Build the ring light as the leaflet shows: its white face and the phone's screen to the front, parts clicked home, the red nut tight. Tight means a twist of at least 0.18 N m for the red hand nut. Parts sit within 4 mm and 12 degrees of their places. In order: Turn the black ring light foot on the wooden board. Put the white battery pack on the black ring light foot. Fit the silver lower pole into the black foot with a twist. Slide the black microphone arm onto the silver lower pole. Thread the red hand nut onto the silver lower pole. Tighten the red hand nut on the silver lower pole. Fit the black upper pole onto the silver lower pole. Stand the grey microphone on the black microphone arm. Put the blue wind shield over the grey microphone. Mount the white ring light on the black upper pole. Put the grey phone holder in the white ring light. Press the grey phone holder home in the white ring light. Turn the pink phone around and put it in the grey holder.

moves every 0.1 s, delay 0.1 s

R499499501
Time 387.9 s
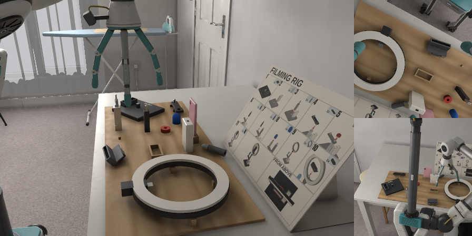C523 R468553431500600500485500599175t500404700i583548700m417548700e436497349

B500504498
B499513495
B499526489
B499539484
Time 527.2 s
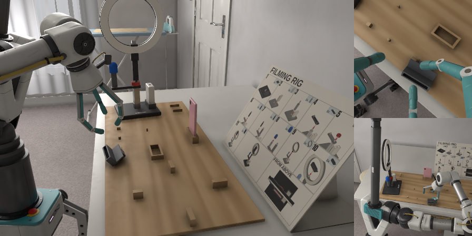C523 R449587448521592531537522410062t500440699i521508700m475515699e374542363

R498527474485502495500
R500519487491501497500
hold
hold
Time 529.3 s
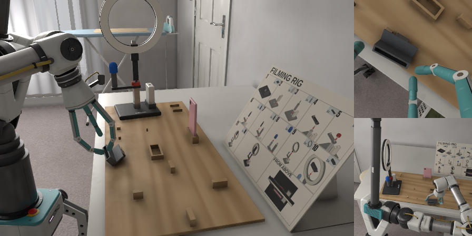C523 R448598435529595511535500406067t500403699i509505700m490506699e369544363

R508527506
R505522506500500500500e505500501
R502515508
R500508506
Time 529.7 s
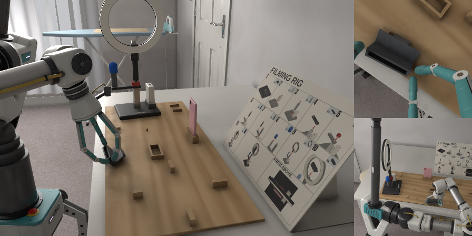C523 R451607437528596510535500406067t500403699i509505700m490506699e372545363

hold
R499500502
hold
hold
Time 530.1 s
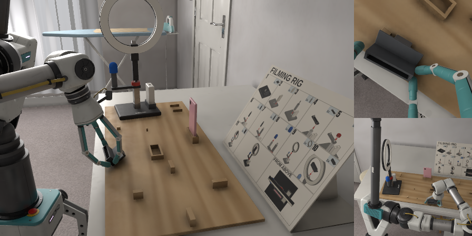C523 R451609438528595510535500406067t500403699i509505700m490506699e373544363

hold
Rt500504500i497499500m502499500
Rt500506500i496498500m504498500
Rt500506500i496497500m504498500
Rt500506500i496497500m504497500
Rt500506500i496498500m504497500
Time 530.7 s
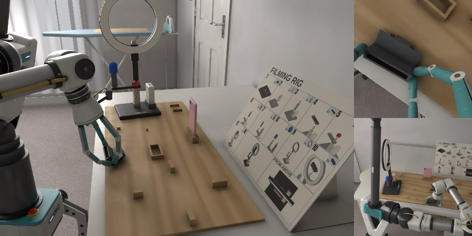C523 R451609438528595510535500406057t500409699i506503700m494504700e373544363

Rt500507502i492495496m507496496
Rt500519505i478487488m521488489
Rt500532505i466481479m533481480
Rt500535504i465479477m535480478
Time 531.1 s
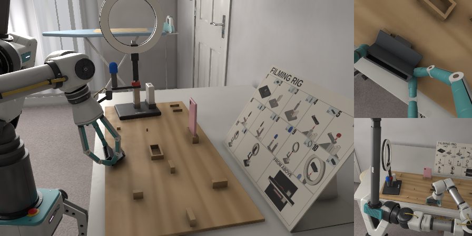C523 R451609438528595510535500406051t500413700i504503699m496503699e373544363

Rt500535503i464478477m536479478
hold
R499498501
R499492501
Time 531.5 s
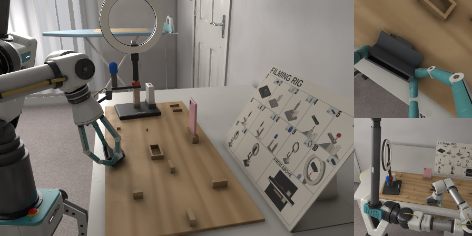C523 R451609438528595510535500406050t500416700i503504699m496504699e373544363

R500486501501502500500
R504479502504509503500
R510476504508518507500
R517476506512530511500
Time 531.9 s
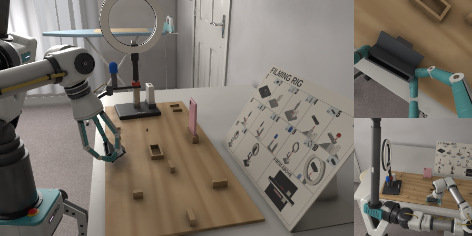C523 R452605438527596511530503405051t500416700i503504699m496504699e374544363

R522479507515539515500
R524482508516545517500
R525485508515547519500e529493509
R525488508514548520500e530492511
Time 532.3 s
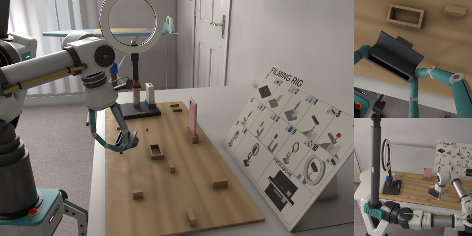C523 R458598441517597518485520403051t500416700i503504699m496504699e383542366

R525490508512548521500e529493511
R526492508511548522500e529494512
R526493508509548523500
R525497508507547524500
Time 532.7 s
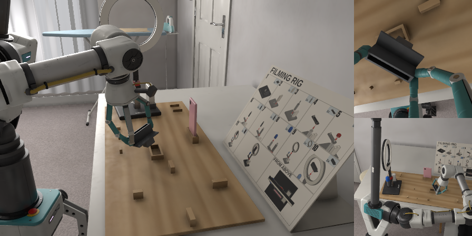C523 R466596444504596526432522430051t500416700i503504699m496504699e393539369

R523501508505544523500
R518509506504535519500
R512514504502524513500
R505512503501513507500
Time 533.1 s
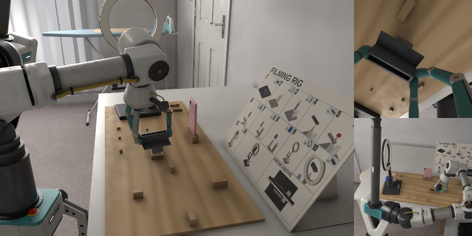C523 R473597446494594532405504470051t500416700i503504699m496504699e402538374

hold
R500501501
hold
hold
hold
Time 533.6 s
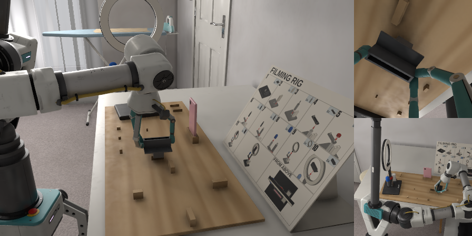C523 R474599446492594533402500478051t500416700i503504699m496504699e404539375

R500502501500498500500
R500506501500496500500
R500511501
R500514501
R499513501
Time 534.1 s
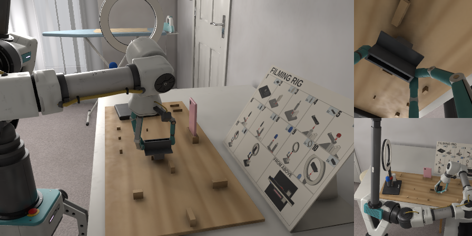C523 R474601446491594533403500475051t500416700i503504699m496504699e405540375

R499510501
hold
hold
hold
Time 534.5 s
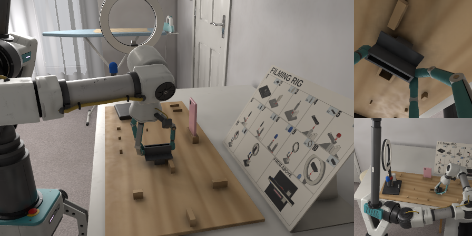C523 R474605446491594533403500474051t500416700i503504699m496504699e405542375

hold
Rt500500502i506501500m494501500
Rt500505504m494501501
Rt500505503
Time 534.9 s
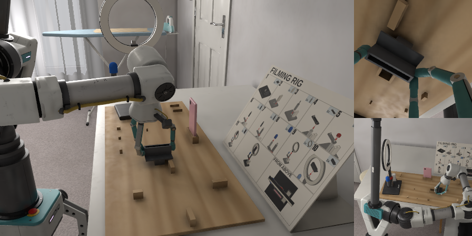C523 R474605446491594533403500474054t500414700i505505699m495505699e405542375

Rt500503503i507500501m494500501
Rt500499502i508498501m493499501
Rt500495500i509497501m494498500
Rt500485495i503498500m498497499
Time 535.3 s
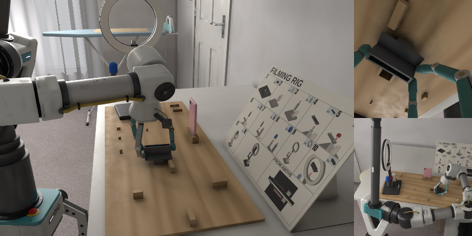C523 R474605446491594533403500474065t500412703i513506700m487506700e405542375

Rt500480493i497498500m503497499
Rt500488495i494501499m505500499
Rt500501500m504501500
Rt500507502i498501500
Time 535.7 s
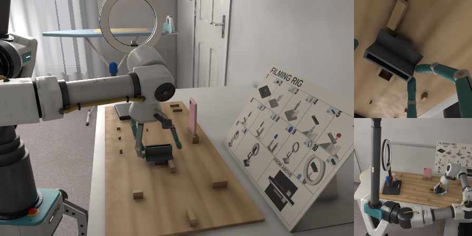C523 R474606446491594533403500475073t500394696i511505700m490504699e405542375

hold
Rt500503501m500501500
hold
R498498500
R495497499
R495493498
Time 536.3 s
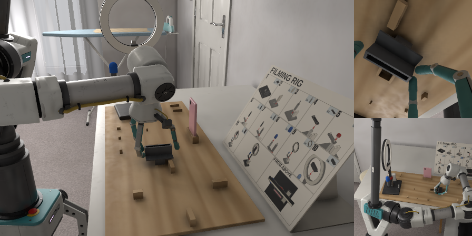C523 R474606446491594533403500475068t500402699i510505700m490506699e405542375

R496487496
R499477494499500500500
R501465492496500499500e501485502
R500462501487500497500
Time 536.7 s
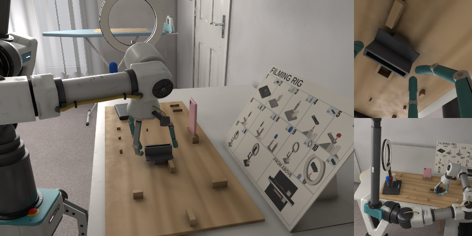C523 R473602445491594533403500475068t500402699i510505700m490506699e403541375

R496467516472500494500
R492478531459501491500
R490487540451501488500
R490496543448502486500e562444577
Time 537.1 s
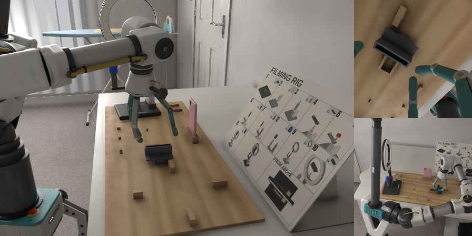C523 R473592446496600509403498475068t500402699i510505700m490506699e410530380

R490503541448501486500e562441597
R492509531455501487500e551453595
R495516516466501490500e535469577
R498516503479501494500e519483549
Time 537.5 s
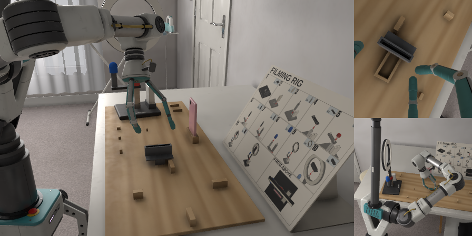C523 R471592456510588453403499477068t500402699i510505700m490506699e431512409

R498511498490500497500
hold
hold
R499499500500500500500
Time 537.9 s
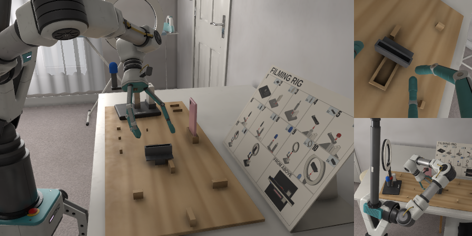C523 R471596455515577437403500478068t500402699i510505700m490506699e435507421

R499499501
R500501500
R502509497497502500500
R505517492496503500500
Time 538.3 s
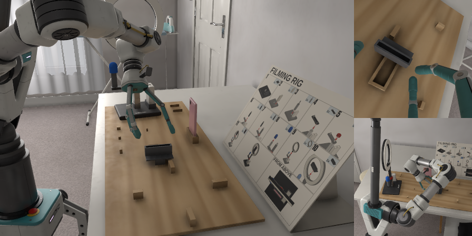C523 R471596455515577437402500478068t500402699i510505700m490506699e435507421

R505523487496503500500
R505522484
R505517486
R506511491
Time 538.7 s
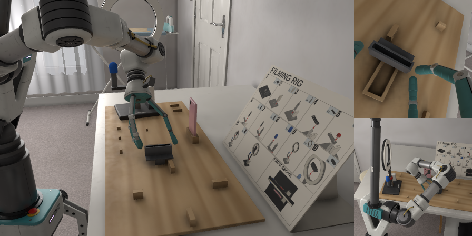C523 R473603450512574434402499481068t500402699i510505700m490506699e437511422

R505506496
hold
R500500500
hold
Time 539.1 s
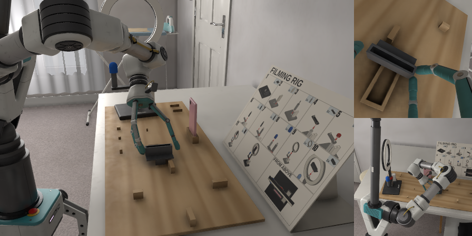C523 R474606448512574434402499481068t500402699i510505700m490506699e438513421

hold
Rt500507501i495497500m504498500
hold
Rt500506500i495497499m504498500
Rt500504500i496498500m504497500
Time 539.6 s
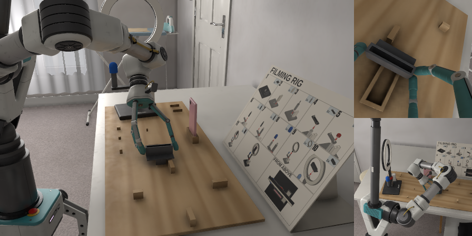C523 R474606448513574434402500481059t500408700i506503700m493504699e438513421

Rt500501500i498499499m501499499
Rt500512504i485492493m514492494
Rt500526505i472484484m527485485
Rt500535505i464479478m535480479
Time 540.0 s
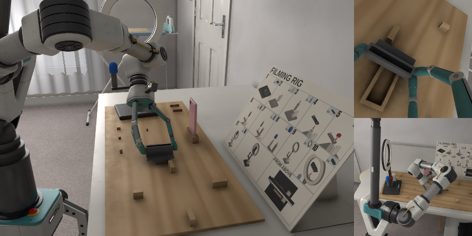C523 R474606448513574434402500481054t500410700i504502699m495502699e438513421

Ri464479478
Rt500532503i463478477m535480478
hold
R499498501
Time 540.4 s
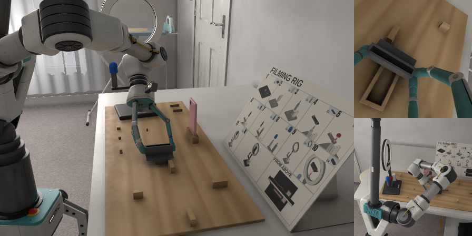C523 R474606448513574434402500481049t500416701i503503699m496503699e438513421

R499493501
R499486502500499500500
R499477506501496504500
R499469511503491508500
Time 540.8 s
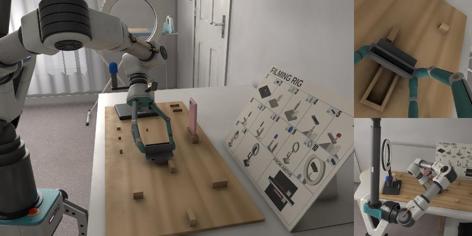C523 R474604448513574434402500481050t500416700i503503699m496503699e437512420

R499463520506483516500
R499460527509476522500
R499460532512470526500e490487494
R499461535513467526500e488480498
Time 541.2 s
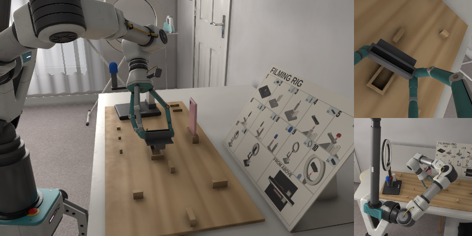C523 R474594454511580440407487465049t500417700i503503699m496503699e434508419

R499462536514465525500e490484498
R498463537515463523500e493490498
R499464537515462522500
R499464536516461520500
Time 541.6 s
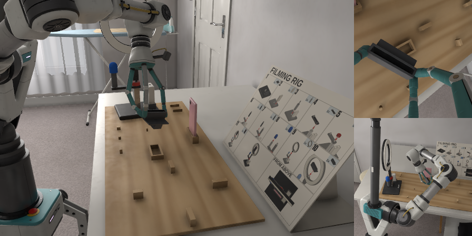C523 R474582467506590457435471430050t500416700i503504699m496503699e431502419

R498465536517460518500
R499466536518459516500
R499466536518458513500
R498467536518458511500
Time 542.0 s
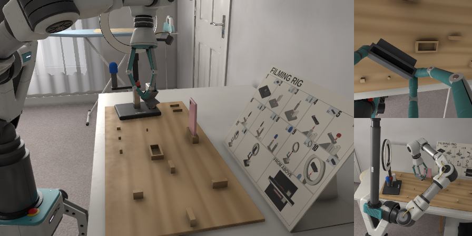C523 R473571480500597477479477405050t500416700i503503699m496503699e431503418

R498467536519458509500e506509501
R498468536520458507500
R499468537521458504500
R499468537521458502500
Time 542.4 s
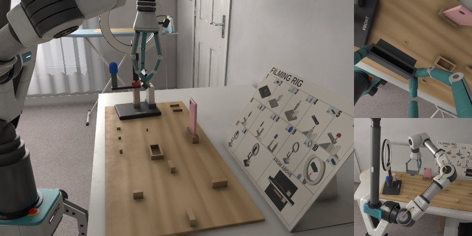C523 R473561493495600497528499404049t500416700i503503699m496503699e433506419

R498469537521458500500
R498469537522459498500
R498470537523459496500
R498470538524460494500e511516509
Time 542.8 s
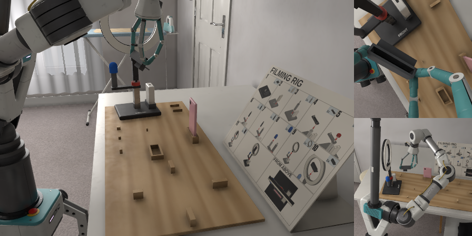C523 R472551506490598518569520430050t500416700i503504699m496504699e437510421

R498470538524461491500e511516510
R497471538524462489500e511516511
R497471539524463487500e512517514
R496473540525464486500e512518514
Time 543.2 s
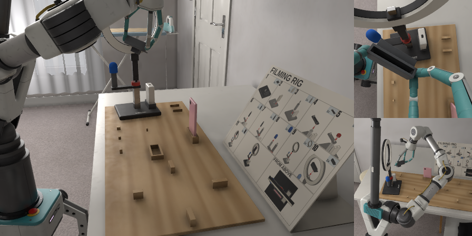C523 R471540520485591538593526475050t500416700i503504699m496504699e440515425

R497474542525466485500
R495477541523469484500
R494484538518477487500
R493492533512485491500
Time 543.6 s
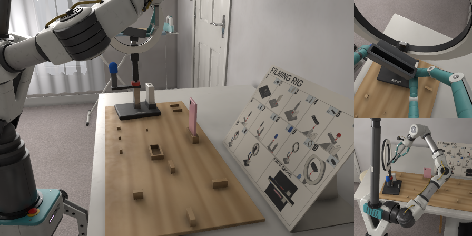C523 R470531534480581555598511519050t500416700i503504699m496504699e444520430

R494498522
R496499512503497498500
hold
hold
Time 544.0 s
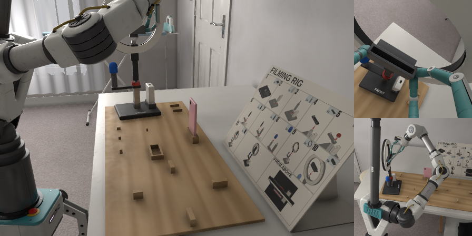C523 R469529543479576561595500532050t500416700i503504699m496504699e446523434

hold
R498502502500499498500
R498504502500498496500
R498505502
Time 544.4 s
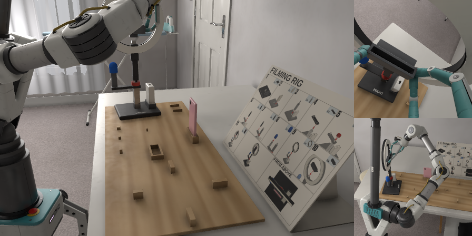C523 R468530543479576561594499533050t500416700i503504699m496504699e446523434

hold
R498504501
R499504501
R499505501
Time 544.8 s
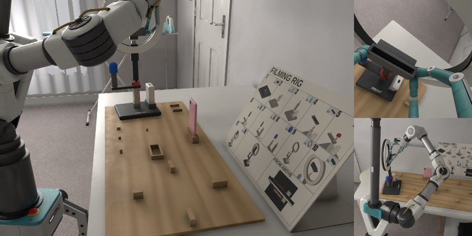C523 R468531543480577561594497534050t500416700i503504699m496504699e446524434

R499505501
hold
hold
hold
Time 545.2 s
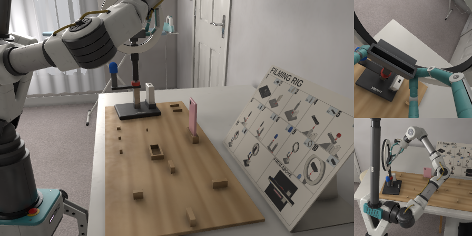C523 R468533543480577561594497534050t500416700i503504699m496504699e446525433

R499503502
R499506502
hold
R499504502
hold
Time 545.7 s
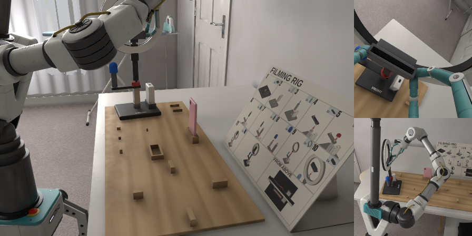C523 R468534543480577561594497534050t500416700i503504699m496503699e446526433

hold
Rt500496501i495495497m506495496
Rt500497501i502500500m490504501
Rt500497501m483510505
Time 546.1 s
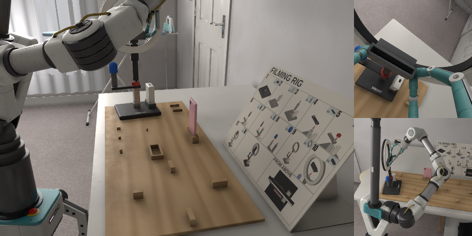C523 R469535543480577561594497534051t500414700i504503699m496502699e446526433

Rt500495500m483510505
Rt500492499i503499501m483510504
Rt500490497i504498501m483510502
Rt500492497i505497501m482510502
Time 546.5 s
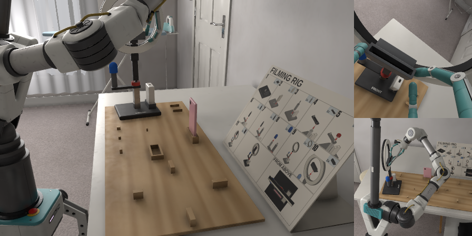C523 R468535544480577561594497534072t500406700i505504699m476514704e446526433

R498499501i504496501m483510501
Ri502496500m485509499
Ri499497499m488507498
Ri495498498m488507497
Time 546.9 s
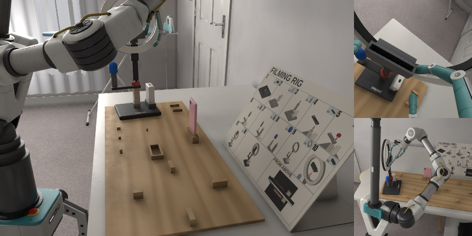C523 R468535543480577561594497534097t500399697i509502700m453527705e446526433

Ri493499497m488507497
Ri492499498m488507497
Ri494500498m490506497
Ri498500500
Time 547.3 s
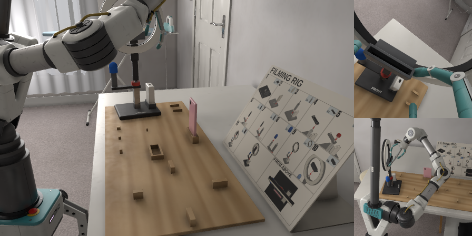C523 R468535544480577561594497534106t500398697i503503698m438536702e446526433

R500499501i503500502
R503498501i508499503
R504494502500497498500
R502488502498491493500i502500500
